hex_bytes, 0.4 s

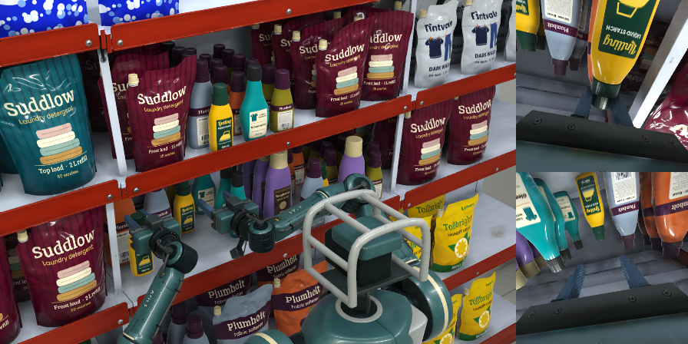R -108 899 1534, -58 0 82, -82 -1 -58, 64. L -293 893 1437, -60 0 80, -80 0 -60, 31. Base. Camera 2121, 0 47 88, 100 0 0

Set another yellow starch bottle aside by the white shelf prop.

8C17F9BEB7FD7EE7E56BA8088047FE800800800FFF800800800
